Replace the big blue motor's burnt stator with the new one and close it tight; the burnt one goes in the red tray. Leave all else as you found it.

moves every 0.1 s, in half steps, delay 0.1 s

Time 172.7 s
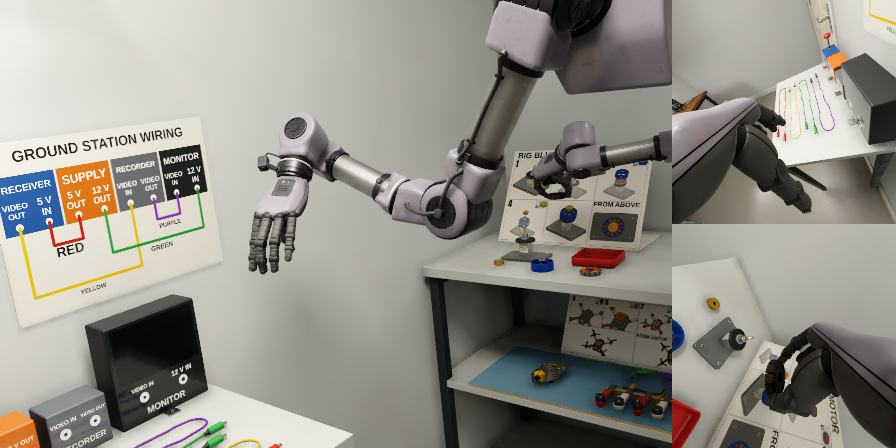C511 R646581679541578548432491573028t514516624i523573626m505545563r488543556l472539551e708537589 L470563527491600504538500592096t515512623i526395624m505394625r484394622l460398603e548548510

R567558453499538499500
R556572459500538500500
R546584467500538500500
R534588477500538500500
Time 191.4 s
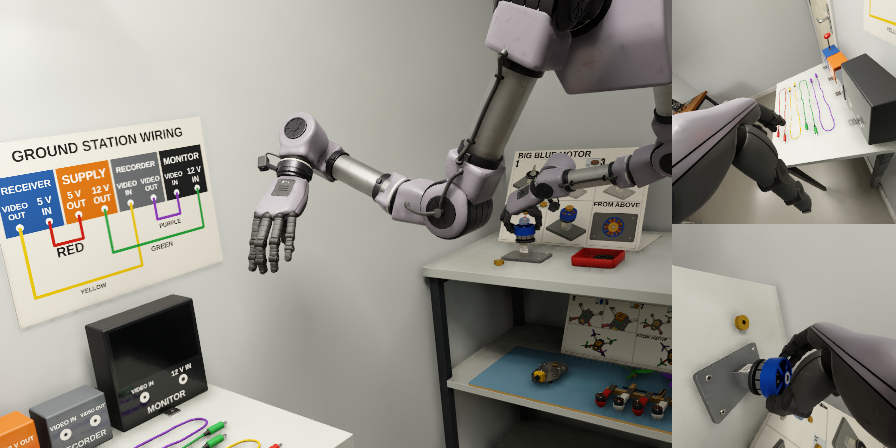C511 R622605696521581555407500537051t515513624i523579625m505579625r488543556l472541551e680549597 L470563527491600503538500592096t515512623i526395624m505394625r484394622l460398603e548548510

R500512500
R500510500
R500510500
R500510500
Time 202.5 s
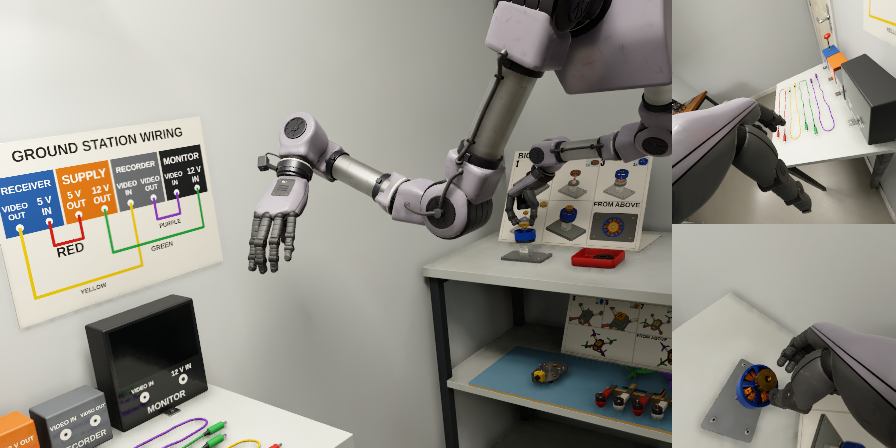C511 R622601701500600500432500573036t511519624i523570625m505570625r489540566l473537559e678541614 L470563527491600504538500592096t515512623i526395624m505394625r484394622l460398603e548548510

R461500463501498501500
R488500452500490503500t507510500
R526500447500482500500t505511499
R548502479500486500500t501503500
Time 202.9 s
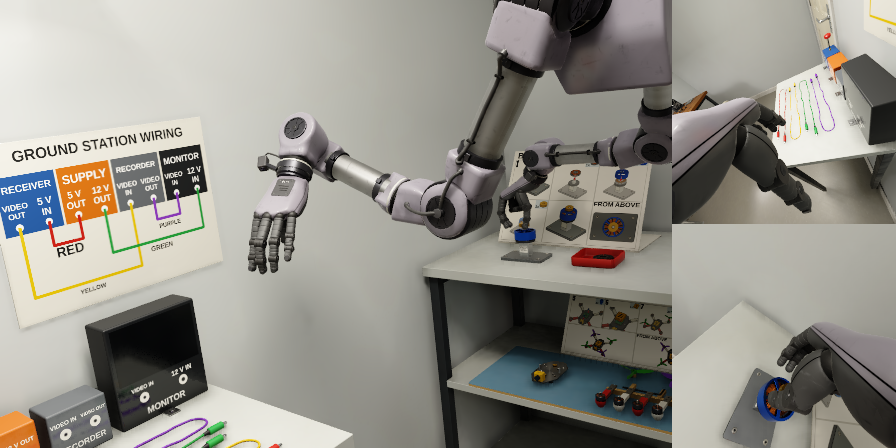C511 R618601693500600500428500570033t516523624i523571625m505571625r489540566l473537559e683542609 L470563527491600503538500592096t515512623i526395624m505394625r484394622l460398603e548548510

R543500519t499499500
R545500546t498498500
R546500547499500499500m500494499
R507502545499492499500
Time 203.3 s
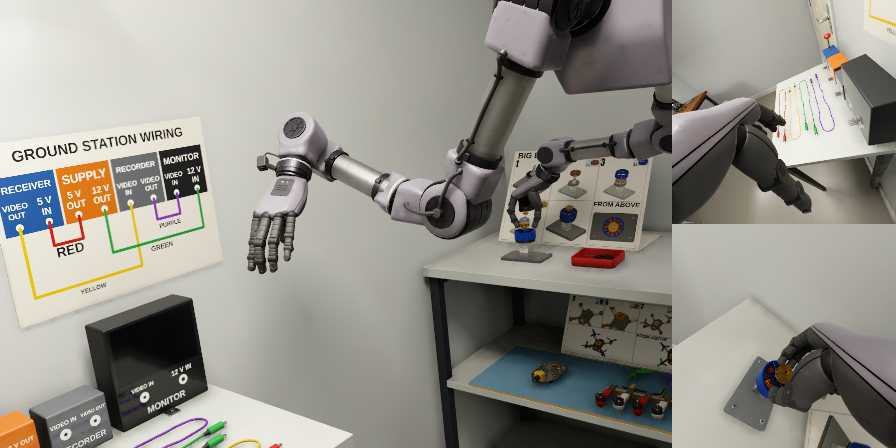C511 R625601695499600500425499566035t516524624i523574626m505574626r489540566l473537559e687538612 L470563527491600504538500592096t515512623i526395624m505394625r484394622l460398603e548548510

R463502539499484499500i499494499m500499500
R444498510500486500500i500498500m500501500
R461498477
R471500461
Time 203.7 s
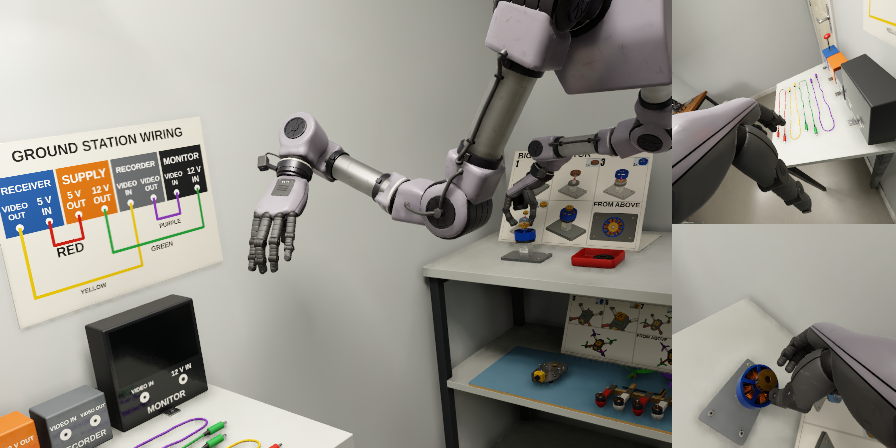C511 R621601701500600500420500559035t511520624i523570625m505571625r489540566l473537559e678539617 L470563527491600504538500592096t515512623i526395624m505394625r484394622l460398603e548548510

R468502455499498501500t506504500
R495500451500490503500t507508500
R534500453501484501500t505510499
R552502486500486500500t501503500
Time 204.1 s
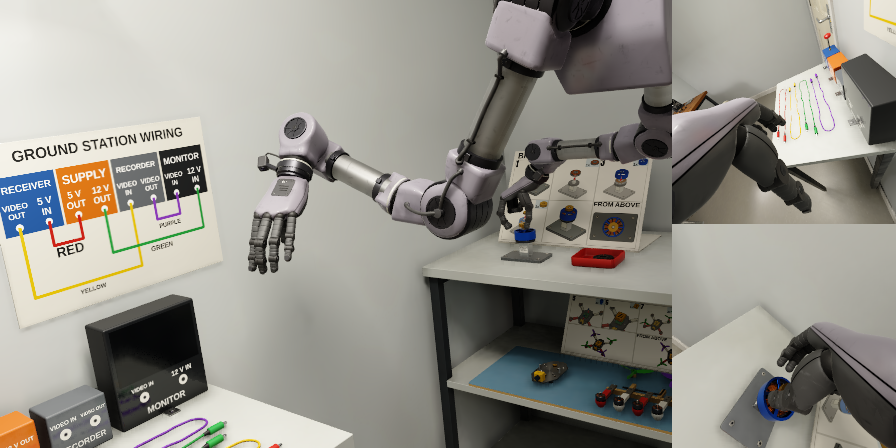C511 R619601692500600500417500555033t516522625i523570625m505571625r489540566l473537559e685539612 L470563527491600503538500592096t515512623i526395624m505394625r484394622l460398603e548548510

R539500529t499500500
R536498554
R536500554500500497500t499499500m500495499
R498502545500492497500t499499500m500496499
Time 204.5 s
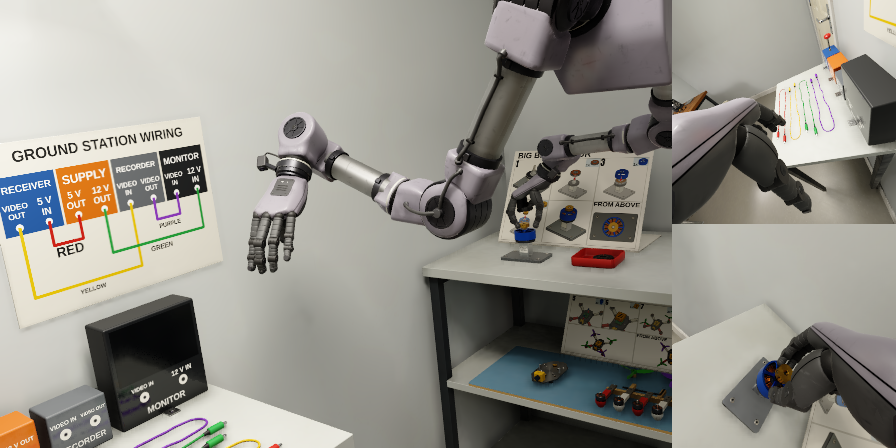C511 R626601697499600500414499551035t516524624i523576626m505572626r489540566l473537559e686535617 L470563527491600503538500592096t515512623i526395624m505394625r484394622l460398603e548548510

R454502531500482500500m500499500
R445500500
R467498471500494500500
R479502455
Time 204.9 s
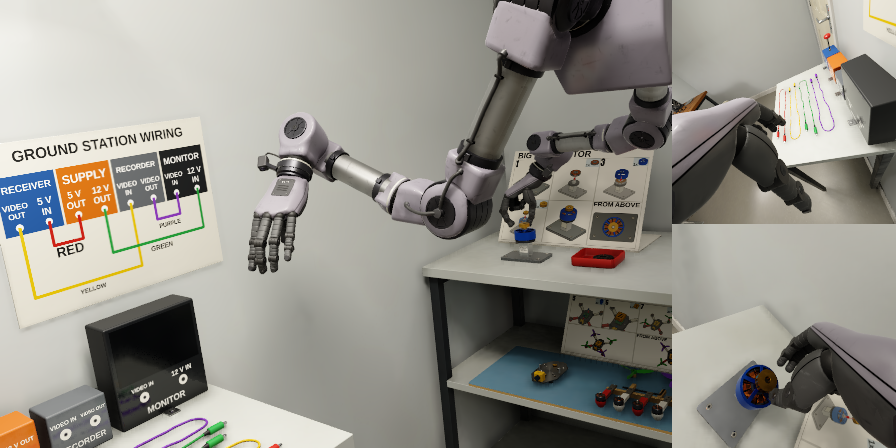C511 R620601701500600500410500544035t512520624i523571625m505570625r489540566l473537559e677537620 L470563527491600504538500592096t515512623i526395624m505394625r484394622l460398603e548548510

R478502451t506504500
R506502450500492500500t507509500
R542500460500482500500t505510499
R552500495t501502500
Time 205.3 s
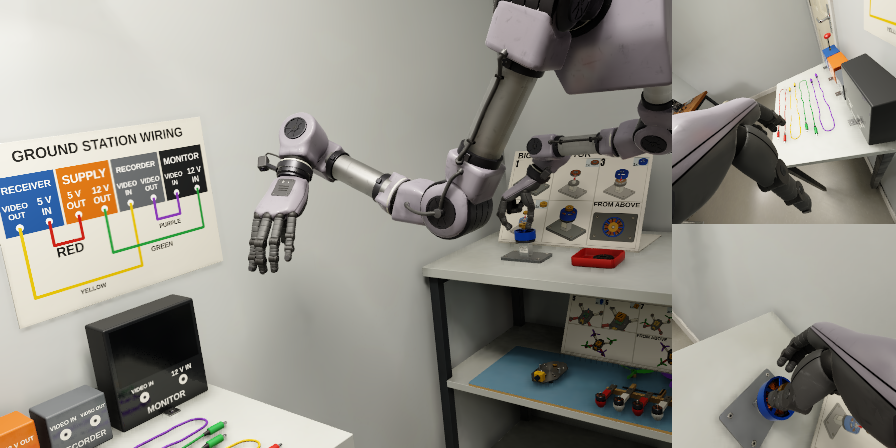C511 R620602691500600500408500539033t516523625i523571625m505571625r489540566l473537559e686537615 L470563527491600503538500592096t515512623i526395624m505394625r484394622l460398603e548548510

R532498536499494501500t499499500
R525498560
R527500562m500494499
R491502544501492499500m500497499
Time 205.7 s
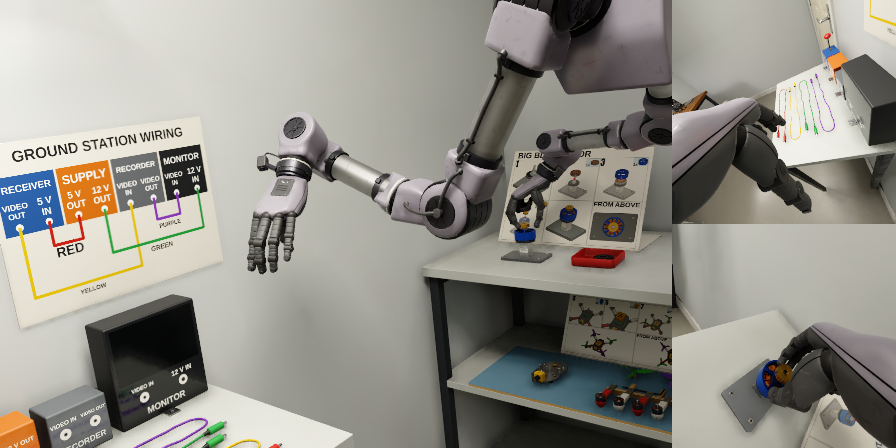C511 R626601698499600500406499535035t516523624i523576626m505572626r489540566l473537559e682533621 L470563527491600503538500592096t515512623i526395624m505394625r484394622l460398603e548548510

R449500521501482499500
R443500490500484500500m500501500
R471500467
R488502452
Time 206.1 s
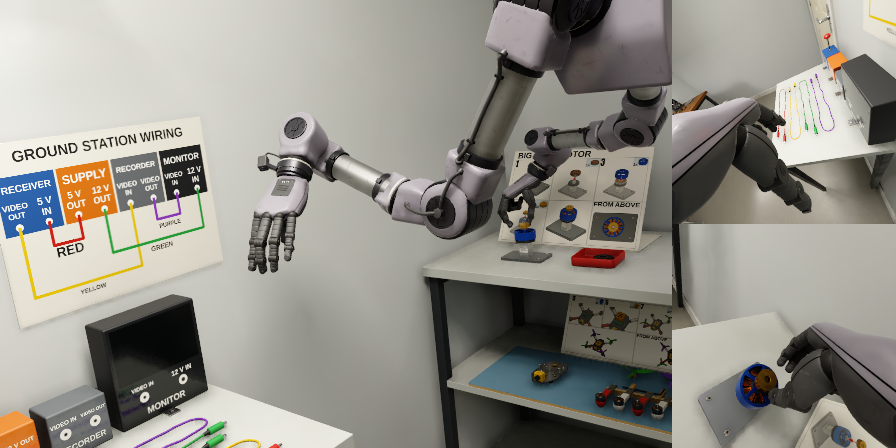C511 R620601701500600500403500526035t512520625i523571625m505570625r489540566l473537559e674535623 L470563527491600504538500592096t515512623i526395624m505394625r484394622l460398603e548548510

R486502445499500501500t505504500
R513502452499492501500t507509499
R549500469500482500500t504510499
R552500506t500502500
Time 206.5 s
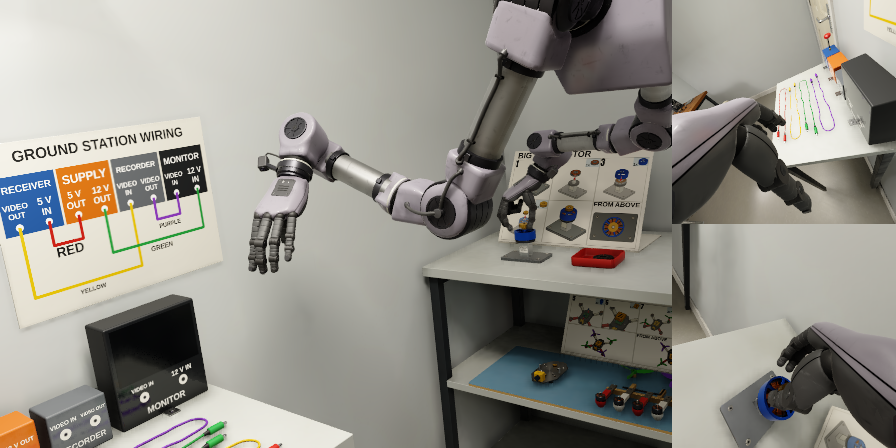C511 R621602691500600500402500522033t516523624i523571625m505571625r489540566l473537559e684535619 L470563527491600503538500592096t515512623i526395624m505394625r484394622l460398603e548548510

R526500542t499499500
R514500563500500500500m500496499
R515500562499498499500t499499500m500494499
R482500539500490497500
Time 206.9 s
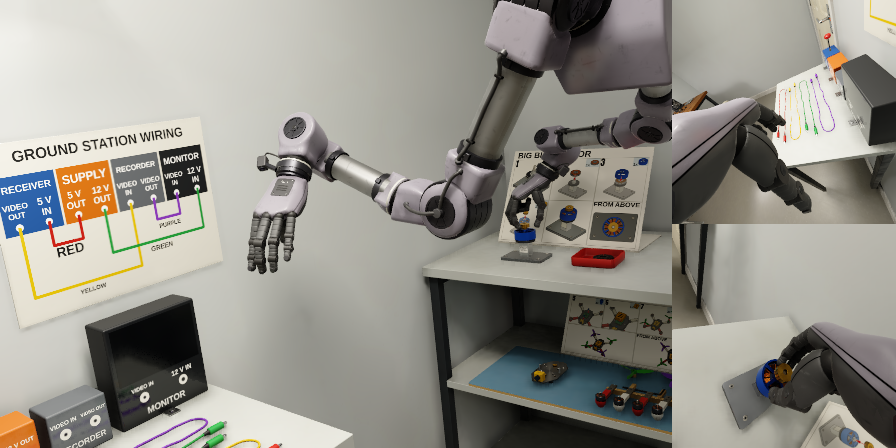C511 R626602698499600500401499517035t516523624i523576626m505572625r489540566l473537559e677532625 L470563527491600503538500592096t515512623i526395624m505394625r484394622l460398603e548548510

R446500512501484499500i499494499m500499500
R449500481500486500500m500501500
R479500461i500501500
R496502449i500501500
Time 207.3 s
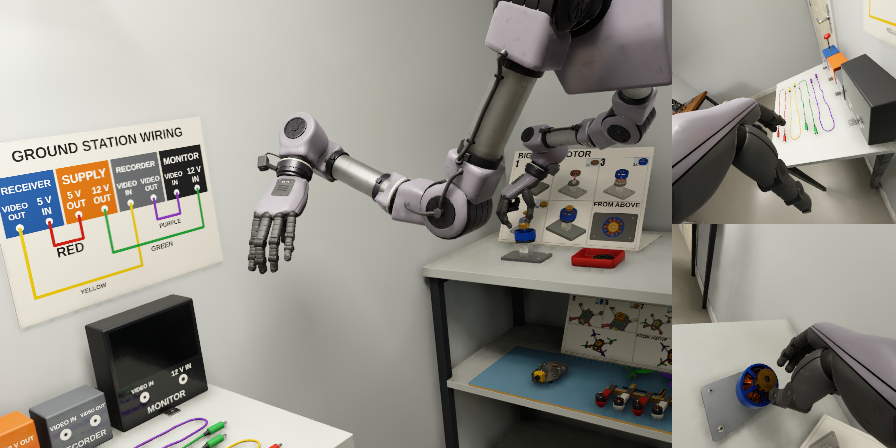C511 R619602700500600500400500508035t512521624i523570625m505571625r489540566l473537559e670534626 L470563527491600504538500592096t515512623i526395624m505394625r484394622l460398603e548548510

R496504446499500501500t505503500
R522502457499490501500t507508500
R553500479500482500500t505509499
R548498516500486500500t501502500
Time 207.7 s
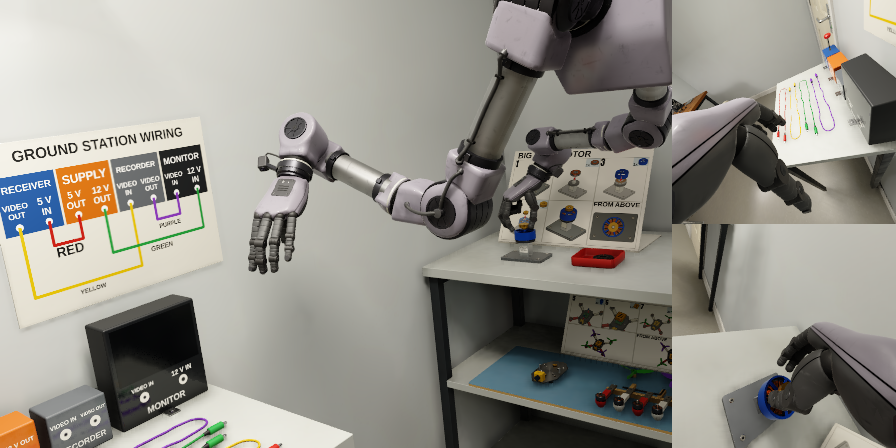C511 R622602691500600500400500503033t516523625i523571625m505571625r489540566l473537559e680534622 L470563527491600503538500592096t515512623i526395624m505394625r484394622l460398603e548548510

R515500539t499499500
R487500540m500495499
R481500520t499499500m500493499
R483500503i500499500
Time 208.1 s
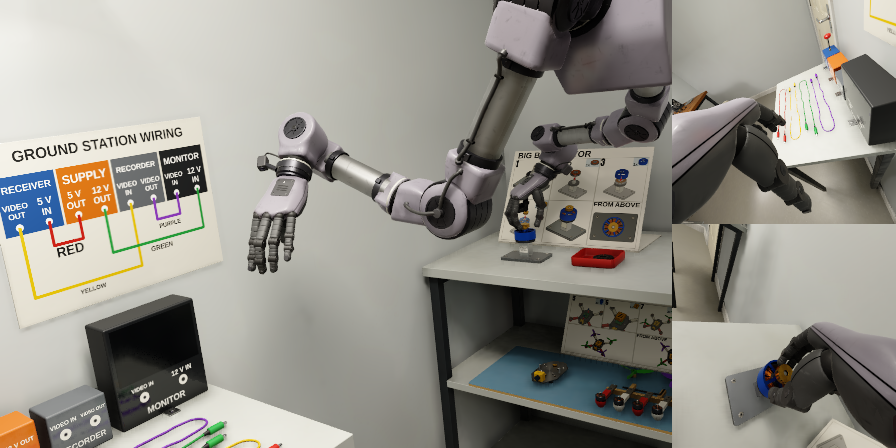C511 R624602696500600500400500499034t516523624i523572625m505572625r489540566l473537559e673532626 L470563527491600504538500592096t515512623i526395624m505394625r484394622l460398603e548548510

Rm500499500
Rm500501500
hold
R497500500
R484500499
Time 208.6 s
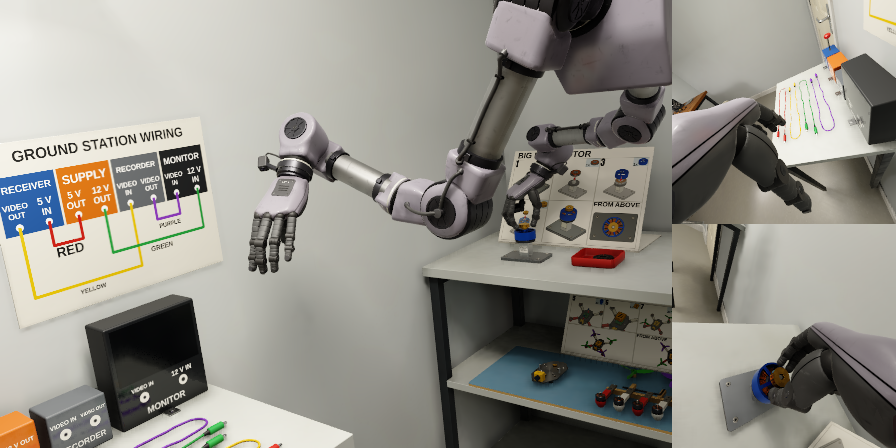C511 R623602696500600500400500499033t515523624i523571625m505570625r489540566l473537559e673533626 L470563527491600503538500592096t515512623i526395624m505394625r484394622l460398603e548548510

R473500496
R476500479
R489500465
R522502463t501509499
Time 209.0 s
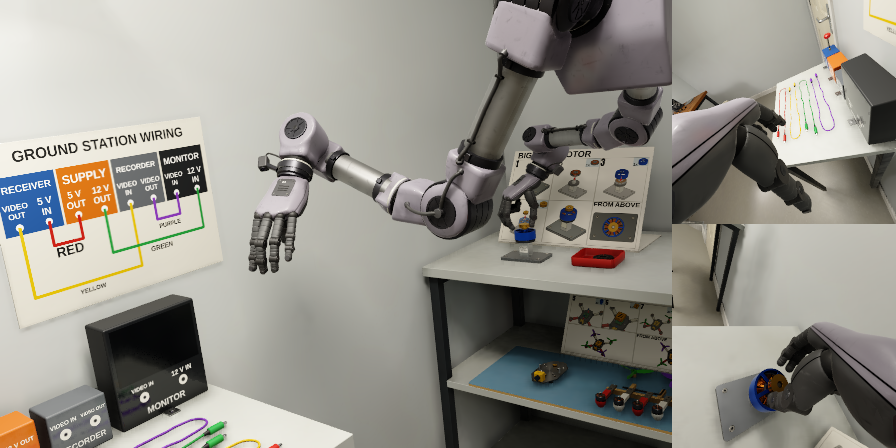C511 R619602694501600500400501499040t514516625i523571625m505571625r489540566l473537559e674535624 L470563527491600504538500592096t515512623i526395624m505394625r484394622l460398603e548548510

R552500481t501509499
R547498517t500502500
R516500546
R503500566
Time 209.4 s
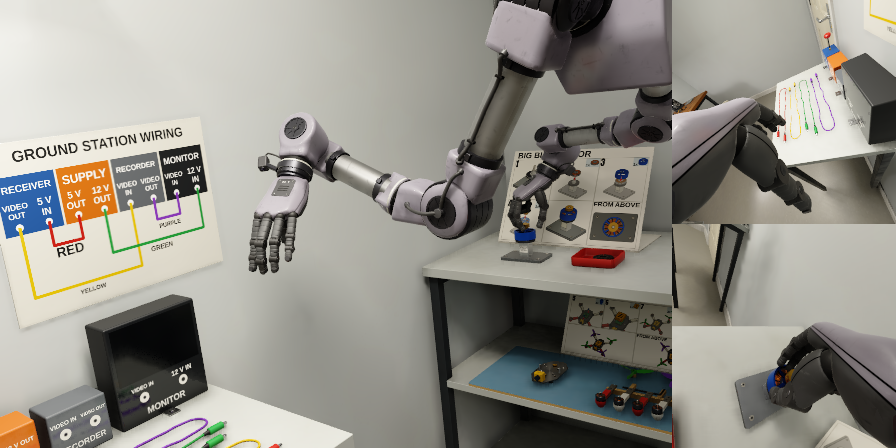C511 R626602691500600500400500499033t515524624i523571625m505575626r489540566l473537559e681533623 L471564527491600503538500592096t515512623i526395624m505394625r484394622l460398603e548548510

R504500565t500499500m500493499
R477498536
R446500504i499493499m500499500
R451502473i500498500m500501500
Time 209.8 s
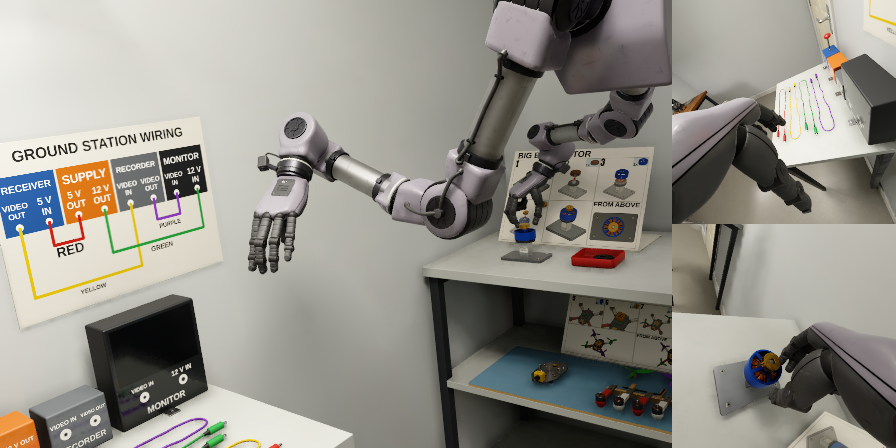C511 R625602702500600500400500499033t515523624i523572625m505570625r489540566l473537559e667529631 L470563527491600504538500592096t515512623i526395624m505394625r484394622l460398603e548548510

R484500459
R500500450
R500502445t505504500
R523502456t506508500
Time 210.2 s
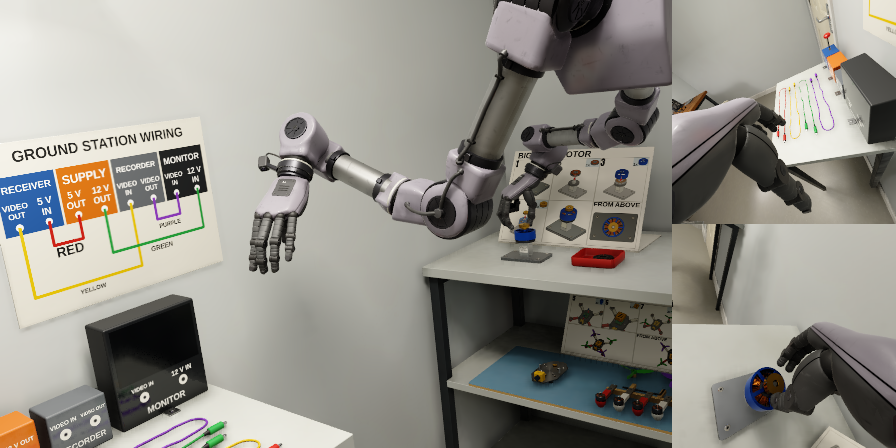C511 R620602695501600501400501499040t511515625i523570625m505571625r489540566l473537559e673535624 L471564527491600504538500592096t515512623i526395624m505394625r484394622l460398603e548548510

R552502478t505510499
R546500519t501502500
R515500548t499499500
R501498568
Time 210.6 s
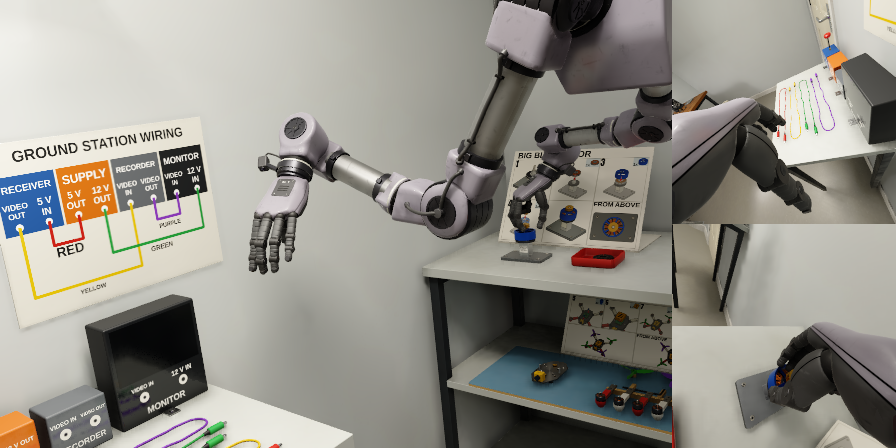C511 R626602692500600500400500499034t516524624i523570625m505576626r489540566l473537559e677532625 L470563526491600503538500592096t515512623i526395624m505394625r484394622l460398603e548548510

R503498566m500494499
R477498536
R448500502i499494499
R453504471m500501500
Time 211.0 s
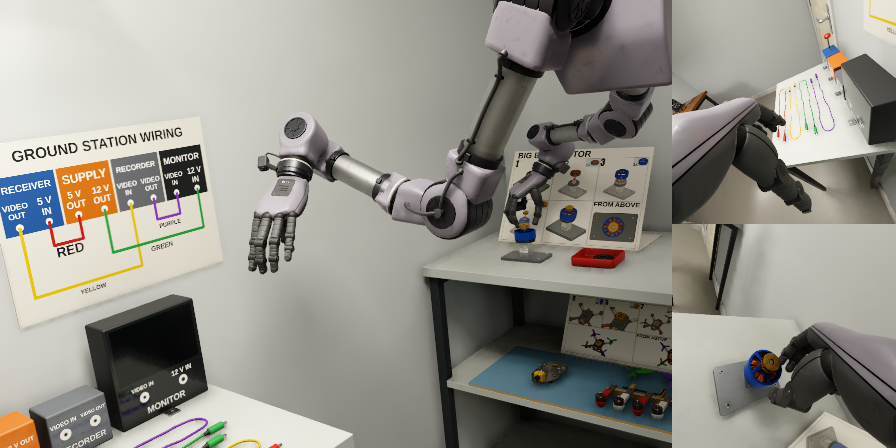C511 R623602702500600500400500499033t515523624i523571626m505570625r489540566l473537559e665530630 L470563527491600504538500592096t515512623i526395624m505394625r484394622l460398603e548548510

R484502459i500500499m500501500
R500500450i500501500
R500502445
R522502457t506508499
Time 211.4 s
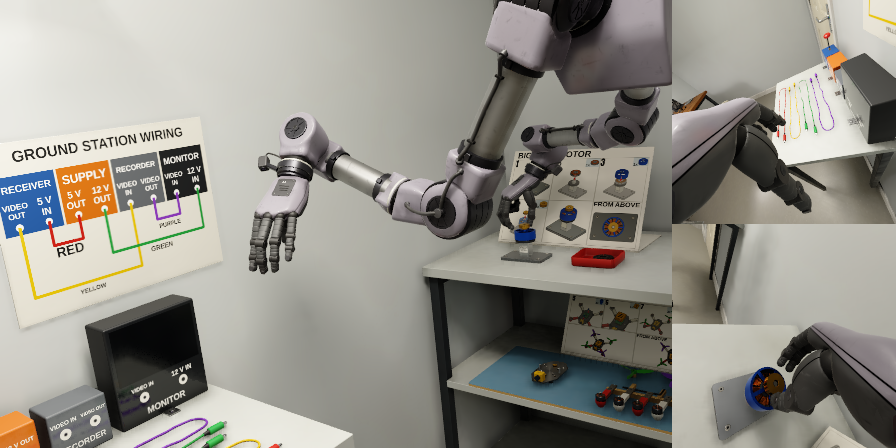C511 R620602696501600501400501499039t510517625i523570625m505571625r489540566l473537559e671534626 L471564527491600504538500592096t515512623i526395624m505394625r484394622l460398603e548548510

R551500479t504509499
R548500519t501502500
R518500548t499499500
R501500568m500495499
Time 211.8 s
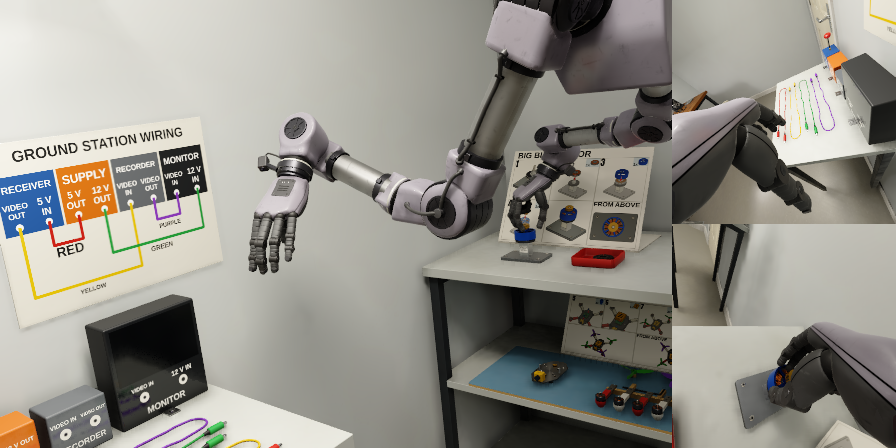C511 R626602692500600500400500499035t516524624i523571625m505576626r489540566l473537559e677532625 L470564526491600503538500592096t515512623i526395624m505394625r484394622l460398603e548548510

R501500565t499499500m500493499
R477498536i500495499
R448498502i499493499m500499500
R454502473i500498500m500501500
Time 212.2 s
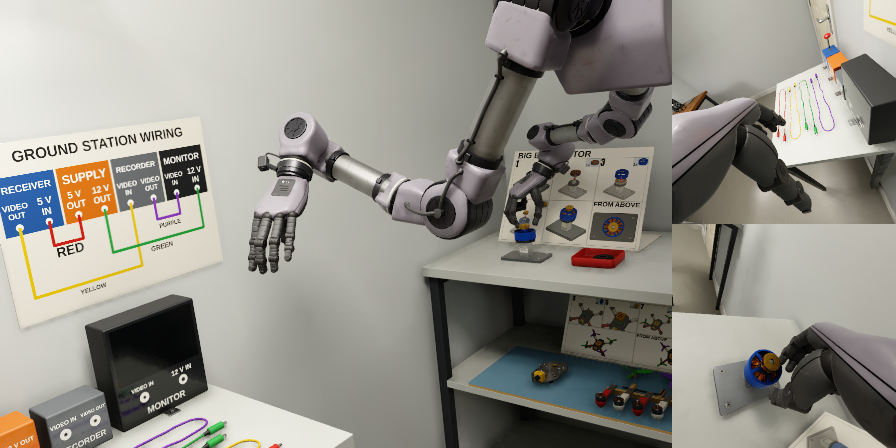C511 R623602702500600500400500499033t515523624i523571625m505570625r489540566l473537559e664530630 L470563527491600504538500592096t515512623i526395624m505394625r484394622l460398603e548548510

R484502459
R500502450i500501500
R500502445t505504500
R522502457t507508500
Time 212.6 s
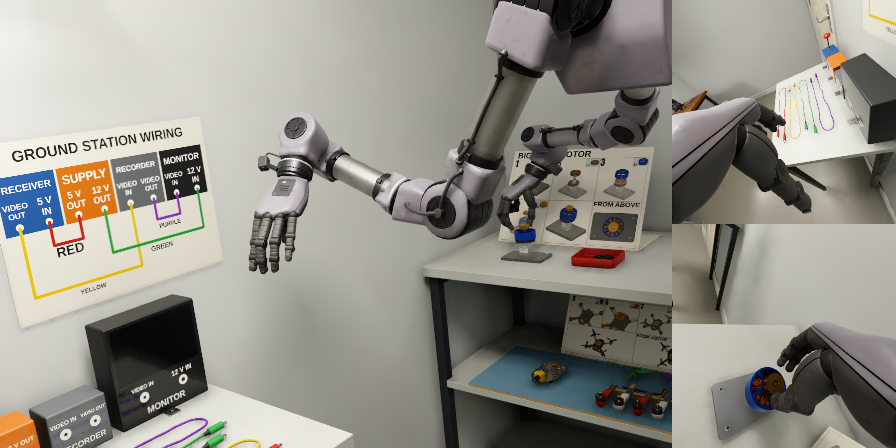C511 R620602694501600501400501499040t511516625i523571625m505571625r489540566l473537559e674535624 L471564527491600504538500592096t515512623i526395624m505394625r484394622l460398603e548548510

R552500481t505509499
R548498519t501502499
R515500542t499499500
R485500541m500495499
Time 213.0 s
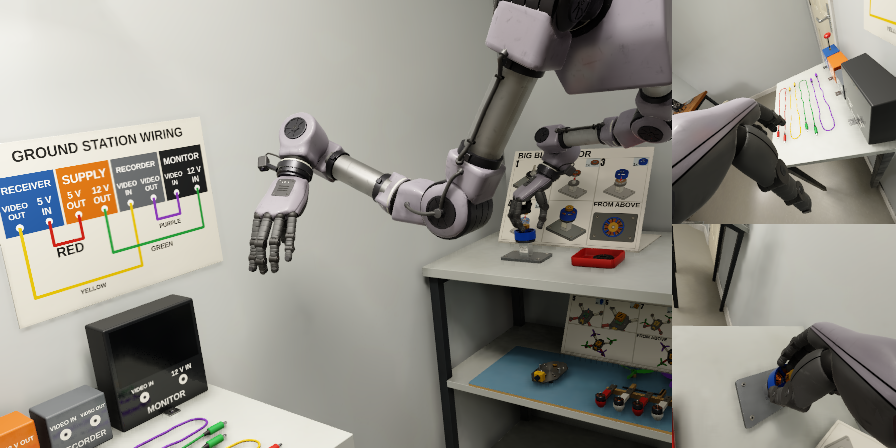C511 R626602692500600500400500499034t517524624i523571625m505577626r489540566l473537559e678532624 L470563526491600503538500592096t515512623i526395624m505394625r484394622l460398603e548548510

R479498522m500492499
R483500503
Rm500499500
Rm500501500
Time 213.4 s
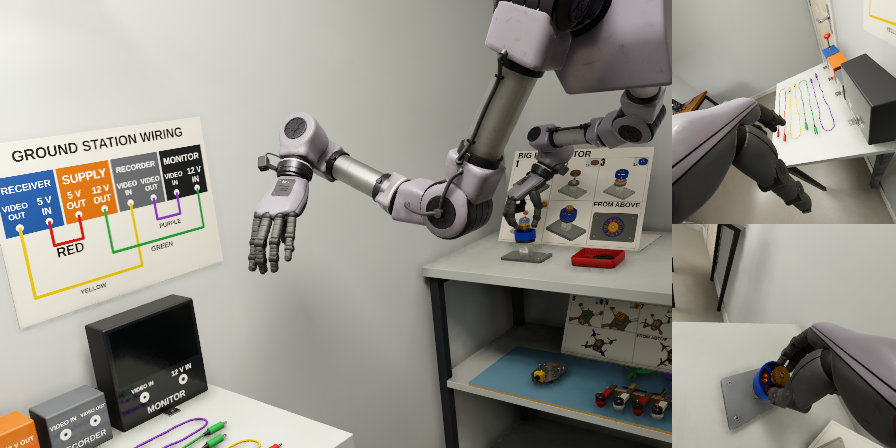C511 R623602696500600500400500499033t516523624i523571625m505569625r489540566l473537559e673533626 L470563527491600503538500592096t515512623i526395624m505394625r484394622l460398603e548548510

hold
Rt499501500m500498500
R500500500500502500500t499505500i500496500m500495500
R500500500500504500500t500505500
R501500501500506500500t500505500i500496500m500495500
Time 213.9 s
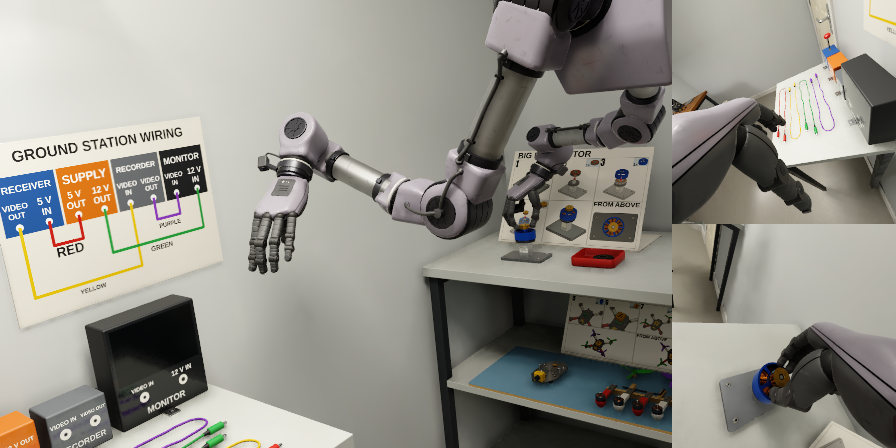C511 R623602696500600500400500501026t515526624i522568625m505566625r489540566l473537559e673533626 L470563527491600503538500592096t515512623i526395624m505394625r484394622l460398603e548548510

R499500501500508500500t500499500i500496500m500495500
R499500501500516500500t500499500i500496500m500499500
R500500500500526500500i500496500m500501500
R501500499500536500500t500502500i500501500m500499500
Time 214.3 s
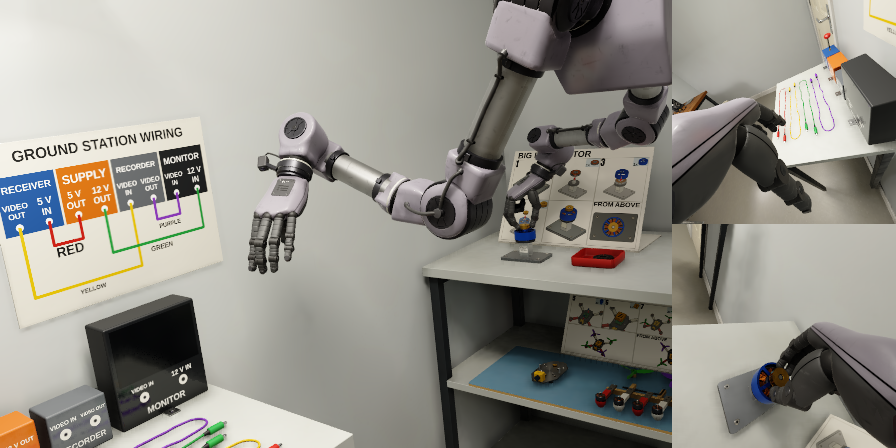C511 R623602696500600500401500512024t515525625i522565625m505564626r489540566l473537559e676534624 L470563527491600503538500592096t515512623i526395624m505394625r484394622l460398603e548548510

R500500500501542501500t501515496i500494498m500492497r500500499l500500499
R500500500501546501500t502524493i499489497m500488495r500500497l500500497
R500500500500548500500t502520494i499490497m500491496
R500500500500550500500t504522493i499488497m500489496r500500497l500500498
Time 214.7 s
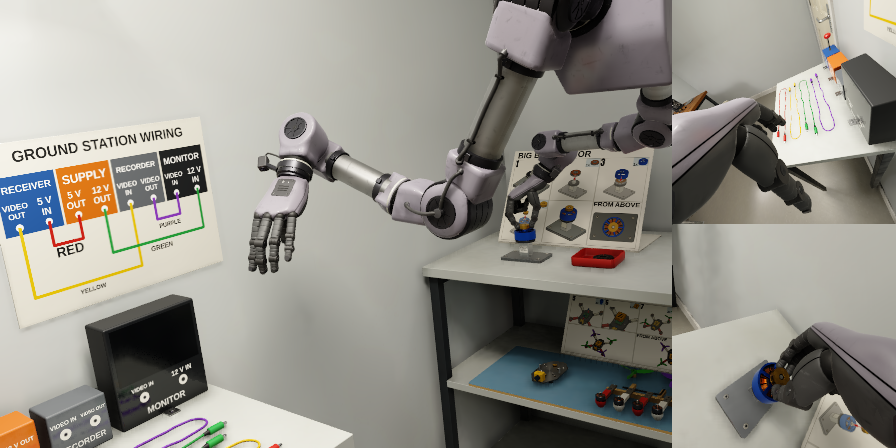C511 R623602696500600500409500542019t512529624i522564625m505562625r489540563l473538557e682537618 L470563527491600503538500592096t515512623i526395624m505394625r484394622l460398603e548548510

R499500501500548500500t506526491i499487496m500487495r500500497l500500498
R500500500500548500500t508530488i499486495m500485493l500500498
R500500500500550500500t509533486i499484494m500484492r500500497l500500498
R500500500500550500500t510536483i499483493m500482491l500501498
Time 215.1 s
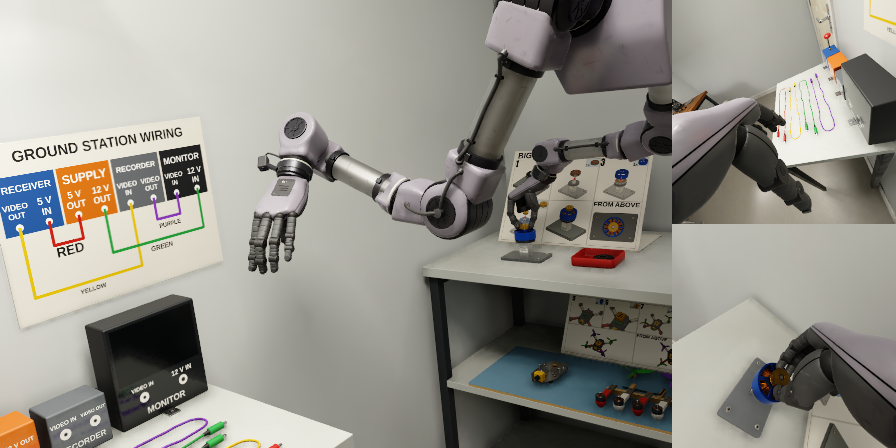C511 R623602696500600500428500570018t511529624i522563625m505562625r489540560l473537554e683541612 L470563527491600503538500592096t515512623i526395624m505394625r484394622l460398603e548548510

R500500500500548500500r500501497l500501498
R497498500500536500500t511535484i498482493m500484492l500501498
R496498499500524500500i498481492r500501498
R496498499500518500500
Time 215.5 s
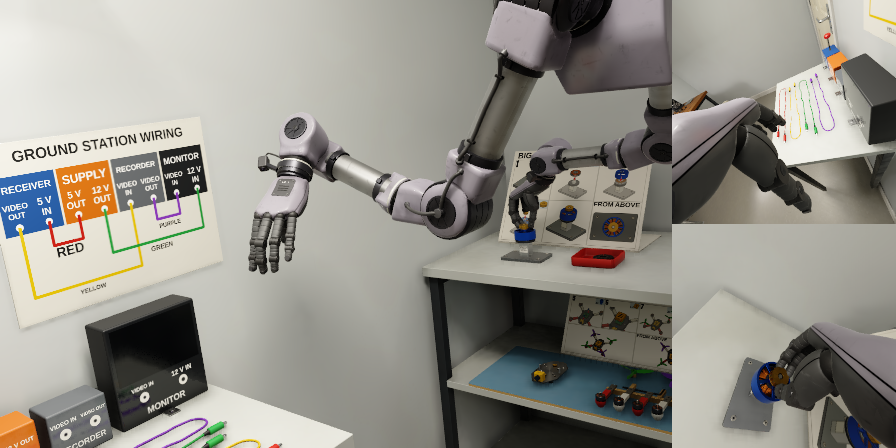C511 R623602697500600500448500585016t510530623i522564625m505560624r488541557l473539552e680544608 L470563527491600503538500592096t515512623i526395624m505394625r484394622l460398603e548548510

R496498499500518500500t513535484r500501499l500501499
R497498500500518500500
R497498500500518500500t514535484r500501499l500501499
R499500499500496500500
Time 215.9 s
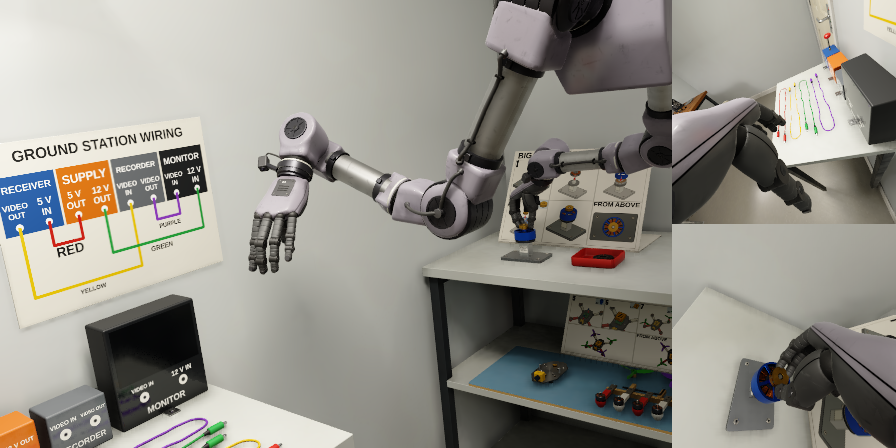C511 R623602697500600500458500591016t511530623i522564625m505559624r488542556l472540551e678545607 L470563527491600503538500592096t515512623i526395624m505394625r484394622l460398603e548548510

R497500500
hold
Rt509535483i498479492m500488494
hold
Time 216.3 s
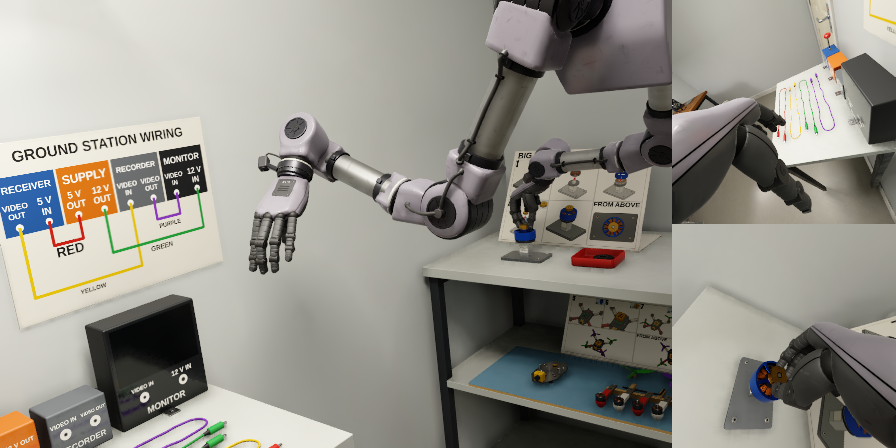C511 R624602697501600501454500589016t515530624i522565625m505558624r488543555l472540551e679545607 L471564527491600503538500592096t515512623i526395624m505394625r484394622l460398603e548548510

R497500500500500500500
hold
R497500500
hold
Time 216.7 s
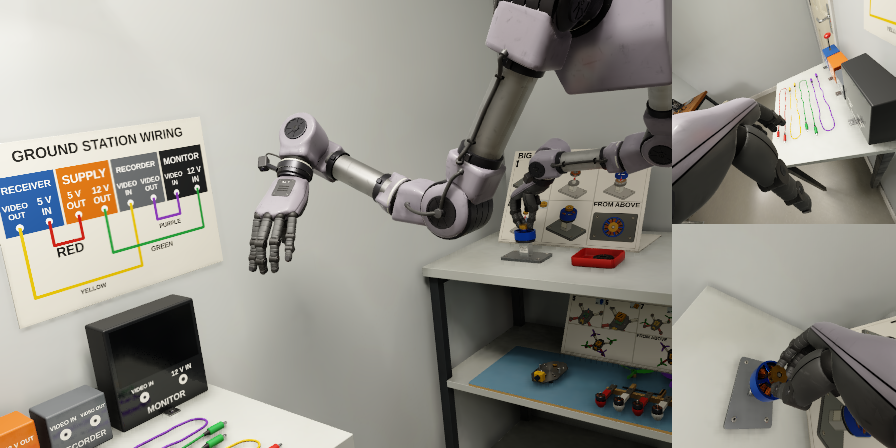C511 R624602697501600501454500589016t516530624i522565625m505558624r488543555l472540551e679545607 L470564527491600503538500592096t515512623i526395624m505394625r484394622l460398603e548548510

Rt506529488i498483494m500491496
R494500500t502511497i499493498m500497499
R493500499499498501500t500499500i500501500m500501500
R493500499
R494500497499498501500t501500500i500501500
